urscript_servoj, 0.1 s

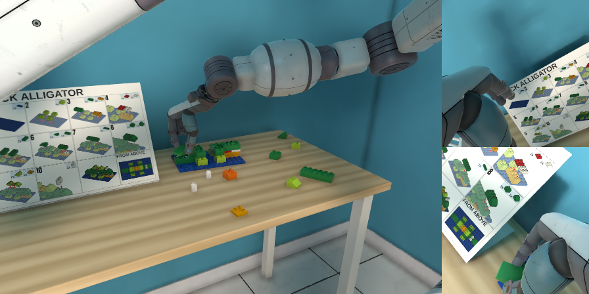R joints 64 26 -83 93 25 -60 61, 693 56 833, 3 2 -100, 96 29 4, 13, tips 23 35 153, 23 81 154, 9 56 78. L joints 33 53 -3 112 50 -89 20, 637 451 1133, 0 0 -100, -100 0 0, 119, tips 21 14 152, 30 -130 154, 6 -130 154. Torso joints 561. Base. Camera -151 461 1199, 78 -50 -37, -53 -85 1
servoj([1.1143, 0.4544, -1.4415, 1.6171, 0.4347, -1.0446, 1.0687]) # right
rq_move(228) # right
set_thumb([0.023, 0.035, 0.153]) # right
set_index([0.023, 0.081, 0.154]) # right
set_middle([0.009, 0.056, 0.078]) # right
servoj([0.5759, 0.9304, -0.0567, 1.9602, 0.8765, -1.5465, 0.3429]) # left
rq_move(0) # left
set_thumb([0.021, 0.014, 0.152]) # left
set_index([0.030, -0.130, 0.154]) # left
set_middle([0.006, -0.130, 0.154]) # left
set_torso([0.561])
set_base([0.000, 0.000, 0.0000])

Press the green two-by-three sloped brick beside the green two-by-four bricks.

servoj([1.1031, 0.4293, -1.4097, 1.5715, 0.3798, -1.1325, 1.1817]) # right
rq_move(255) # right
set_thumb([0.026, 0.061, 0.145]) # right
set_index([0.027, 0.057, 0.146]) # right
set_base([0.000, 0.000, 0.0002])
